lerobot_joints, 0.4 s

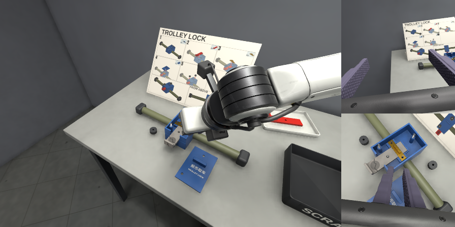R joints 112 35 -106 130 -110 74 90, 445 -88 909, 51 8 -86, 16 -99 0, 20. L joints -14 42 56 114 114 -70 139, 425 414 1056, 81 -58 -7, -58 -81 3, 128. Torso joints 278. Base. Camera 153 -4 1252, 73 -3 -68, -5 -100 0
{"right_j1.pos": 112.0, "right_j2.pos": 35.0, "right_j3.pos": -105.9, "right_j4.pos": 129.6, "right_j5.pos": -109.7, "right_j6.pos": 74.0, "right_j7.pos": 89.7, "right_grip.pos": 16, "left_j1.pos": -14.2, "left_j2.pos": 41.8, "left_j3.pos": 56.1, "left_j4.pos": 114.3, "left_j5.pos": 113.7, "left_j6.pos": -69.7, "left_j7.pos": 138.7, "left_grip.pos": 100, "t1.pos": 277.7, "forward.pos": 0.0, "left.pos": 0.0, "turn_left.pos": 0.0}

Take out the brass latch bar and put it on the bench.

{"right_j1.pos": 108.2, "right_j2.pos": 42.7, "right_j3.pos": -104.4, "right_j4.pos": 114.4, "right_j5.pos": -94.3, "right_j6.pos": 55.3, "right_j7.pos": 31.0, "right_grip.pos": 16, "left_j1.pos": -14.3, "left_j2.pos": 41.8, "left_j3.pos": 56.1, "left_j4.pos": 114.3, "left_j5.pos": 113.7, "left_j6.pos": -69.7, "left_j7.pos": 138.8, "left_grip.pos": 100, "t1.pos": 278.1, "forward.pos": 0.0, "left.pos": 0.1, "turn_left.pos": 0.0}
